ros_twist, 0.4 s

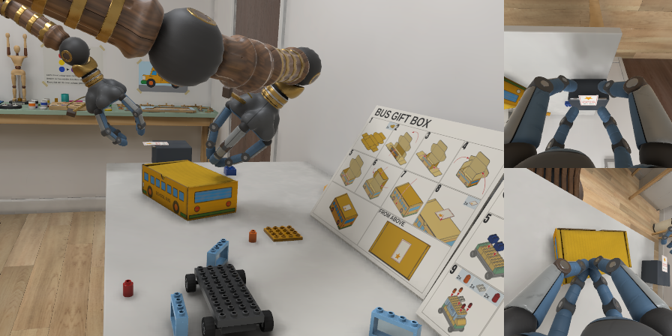R 733 -49 129, -46 45 -77, 70 72 0, 3, tips 0 -10 179, 12 1 179, 1 12 179, -11 2 180. L 707 419 107, 52 -17 -84, -34 86 -39, 61, tips 0 40 179, 41 0 179, 0 -41 179, -41 0 179. Base. Camera 151 -997 371, 57 79 -23, 82 -57 6

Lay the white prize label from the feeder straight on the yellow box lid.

right_twist: {linear: {x: 0.000, y: 0.000, z: 0.000}, angular: {x: 0.00, y: 0.00, z: 0.00}}
right_gripper: {position: 0.000}
right_thumb: {thumb_x: 0.000, thumb_y: 0.000, thumb_z: 0.000}
right_index: {index_x: 0.000, index_y: 0.000, index_z: 0.000}
right_middle: {middle_x: 0.000, middle_y: 0.000, middle_z: 0.000}
right_ring: {ring_x: -0.002, ring_y: 0.003, ring_z: -0.001}
left_twist: {linear: {x: 0.013, y: 0.001, z: -0.049}, angular: {x: -0.23, y: -0.72, z: 0.01}}
left_gripper: {position: 0.047}
left_thumb: {thumb_x: 0.000, thumb_y: -0.008, thumb_z: 0.000}
left_index: {index_x: -0.010, index_y: 0.000, index_z: 0.000}
left_middle: {middle_x: 0.000, middle_y: 0.010, middle_z: 0.000}
left_ring: {ring_x: 0.010, ring_y: 0.000, ring_z: 0.000}
cmd_vel: {linear: {x: 0.000, y: 0.000}, angular: {z: 0.000}}
